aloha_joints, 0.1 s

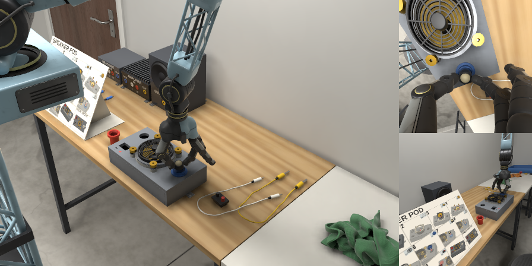R joints 27 64 14 129 41 -17 -41, 463 -85 116, 1 2 -100, 94 -34 0, 27, tips 0 -27 176, 30 94 176, 0 23 177, -30 103 174. Torso joints 883. Base. Camera -168 -977 996, 51 64 -58, 78 -62 0
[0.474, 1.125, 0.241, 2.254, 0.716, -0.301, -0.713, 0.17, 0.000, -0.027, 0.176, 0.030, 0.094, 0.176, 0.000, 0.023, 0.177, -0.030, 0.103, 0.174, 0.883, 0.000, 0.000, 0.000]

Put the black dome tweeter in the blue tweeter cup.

[0.475, 1.140, 0.239, 2.242, 0.712, -0.297, -0.714, 0.08, 0.000, -0.018, 0.173, 0.030, 0.094, 0.176, 0.000, 0.011, 0.173, -0.030, 0.108, 0.170, 0.883, 0.000, 0.000, 0.000]
